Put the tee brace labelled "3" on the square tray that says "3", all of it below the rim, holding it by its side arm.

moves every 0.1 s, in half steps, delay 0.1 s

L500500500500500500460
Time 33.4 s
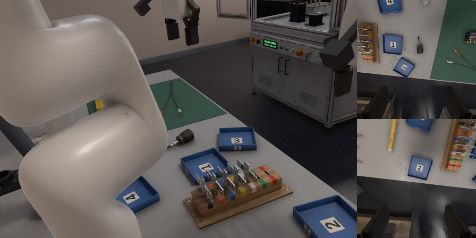C526 R565551347500600500454500589089e460473332 L498539433500600500453500588089e395471459

L499510491495492502460
L498524478485480505460
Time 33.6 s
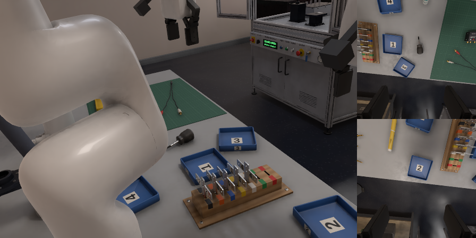C526 R565551347500600500454500589089e460473332 L498539433500600500453500588089e395471459

L494546464475468510500
L495560451468460511460
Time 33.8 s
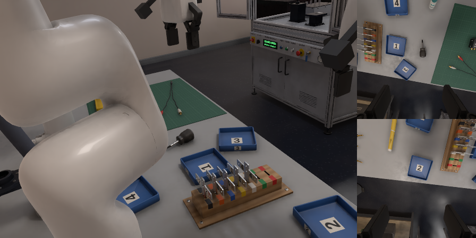C526 R565551347500600500454500589089e460473332 L498542430498600493445504584082e395471459

L494570442465456513460
L496570438465456513460
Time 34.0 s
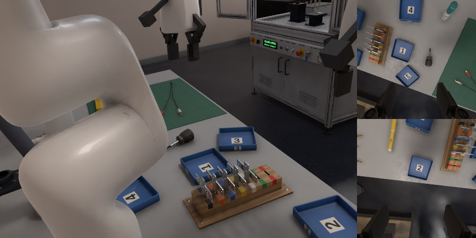C526 R565551347500600500454500589089e460473332 L497551423495597478430512570060e398471458

L498568437465456513460
L498570437463454512462
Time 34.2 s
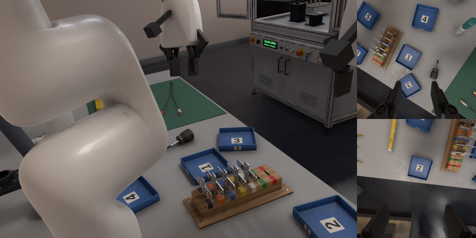C526 R565551347500600500454500589089e460473332 L497556419495595469422515561046e398471458

L499570435463454512500
L499568435463454512500
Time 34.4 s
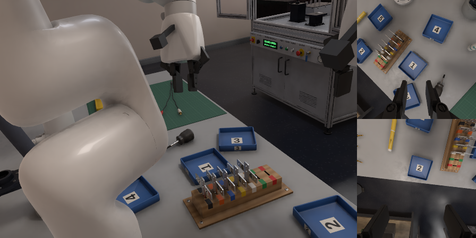C526 R565551347500600500454500589089e460473332 L497563412496590457413518545028e401471458

L500568434463456512500
L504566433463454512500
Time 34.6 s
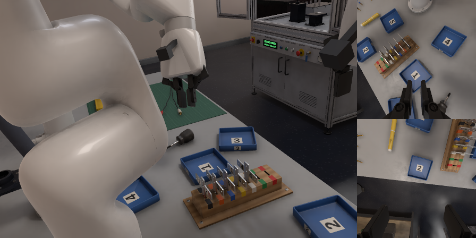C526 R565551347500600500454500589089e460473332 L497571404501582443405518524013e405472457

L507564432463454512500
L508564433463454512500
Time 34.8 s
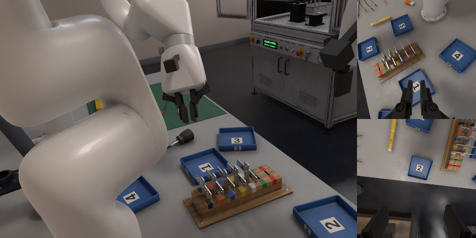C526 R565551347500600500454500589089e460473332 L498576399505577436402516511013e407473456

L511556438466454511500
L512548445466452511500
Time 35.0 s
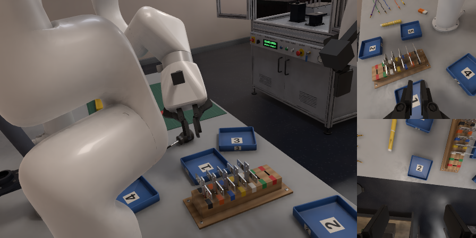C526 R565551347500600500454500589089e460473332 L499584390515567427401510489013e415475453

L513536454470458510500
L511528466478468509500
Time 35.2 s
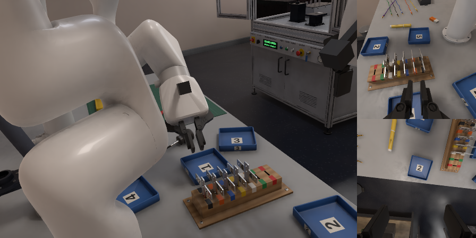C526 R565551347500600500454500589089e460473332 L500587387522561424403505476013e417476453

L510512478486480503500
L502506488493490502500
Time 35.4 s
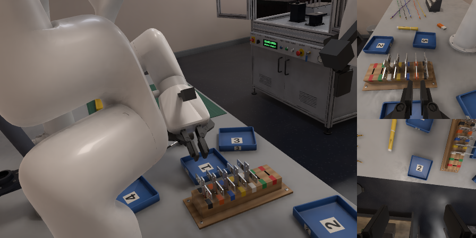C526 R565551347500600500454500589089e460473332 L501590384528556422406501467013e421478451

L501500496
hold
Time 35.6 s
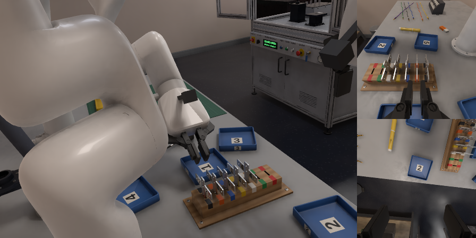C526 R565551347500600500454500589089e460473332 L502590383530555422407500464013e422478451

hold
L503508493
L505516482
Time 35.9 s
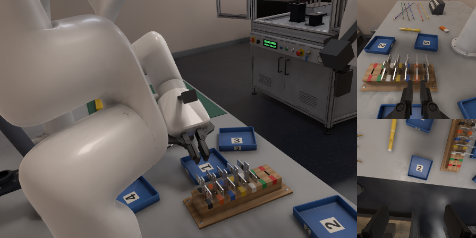C526 R565551347500600500454500589089e460473332 L502590383530555422407500464013e422478451

L507524471
L513524466
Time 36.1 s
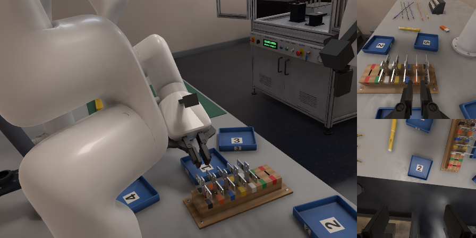C526 R565551347500600500454500589089e460473332 L502592380530555422406500465013e424479450

L513522471
L508514478
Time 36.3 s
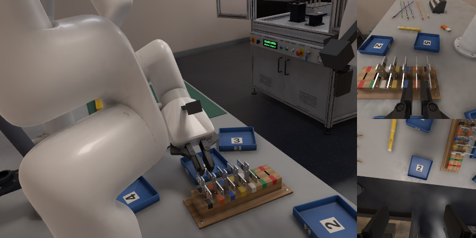C526 R565551347500600500454500589089e460473332 L504595376530555422406500465013e428482448

hold
hold
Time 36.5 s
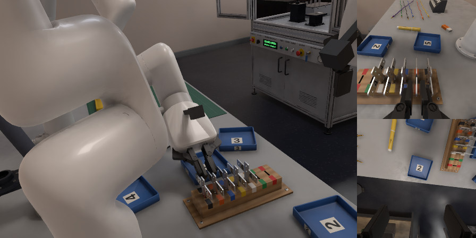C526 R565551347500600500454500589089e460473332 L504596375529555422406500465013e429483447

hold
L500500500
hold
L500500500500500500487
hold
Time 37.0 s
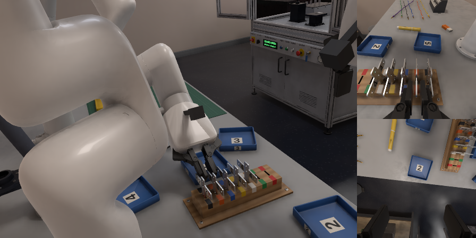C526 R565551347500600500454500589089e460473332 L504596375530555422407500464013e429483447

hold
hold
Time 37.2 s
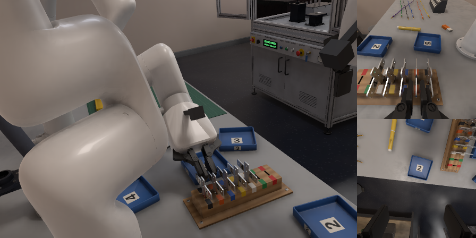C526 R565551347500600500454500589089e460473332 L504596375530555422407500464008e429483447

hold
hold
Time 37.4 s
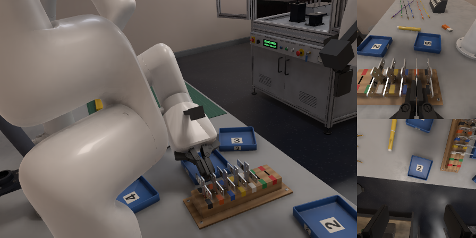C526 R565551347500600500454500589089e460473332 L504596375530555422407500464002e429483447

hold
hold
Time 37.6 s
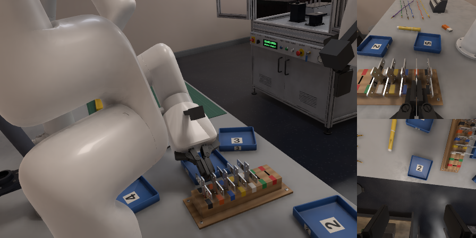C526 R565551347500600500454500589089e460473332 L504596375530555422407500464001e429483447

L500492500
L500478500
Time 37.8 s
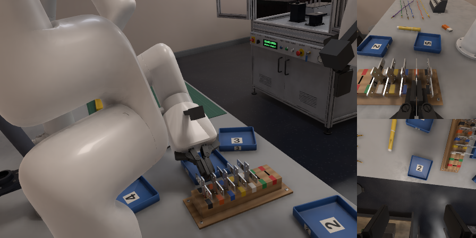C526 R565551347500600500454500589089e460473332 L504596375530555422407500464001e429483447

L500454500
L500434500
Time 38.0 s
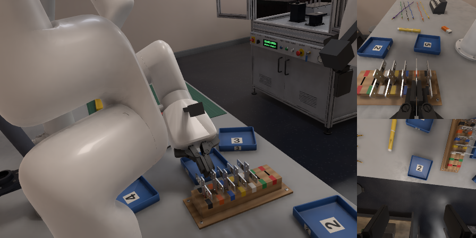C526 R565551347500600500454500589089e460473332 L504592375530555422407500464001e426481448

L501428515500498504500
L496438544499494515500
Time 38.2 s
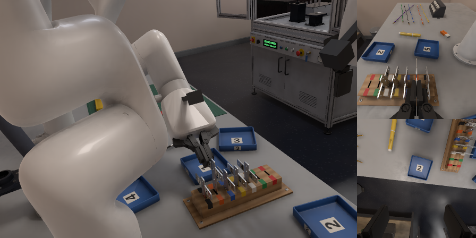C526 R565551347500600500454500589089e460473332 L504585375530555422407500464001e424479449

L500458573498488527500
L508474586498484540500
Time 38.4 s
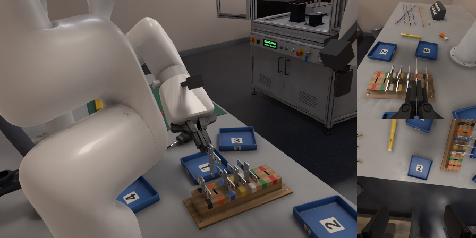C526 R565551347500600500454500589089e460473332 L504580381529556423408494461001e418476451

L517492592499482549500
L528500596500480551500
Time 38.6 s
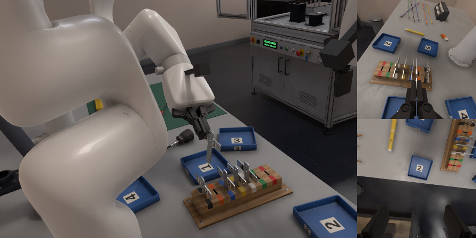C526 R565551347500600500454500589089e460473332 L505578389525560424413480456001e414475453

L534504590501480549500
L540508586499480549500
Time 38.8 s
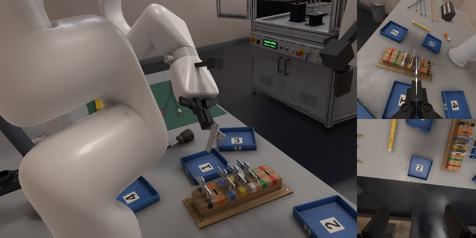C526 R565551347500600500454500589089e460473332 L509578401518565426424462448001e416475456

L545512583499480549500
L548518582498480551500
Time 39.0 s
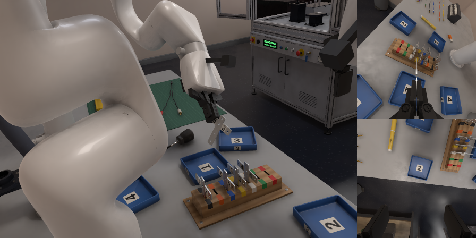C526 R565551347500600500454500589089e460473332 L512579408514567427432452444001e418476457

L552524577500480551500
L554532572501478549500
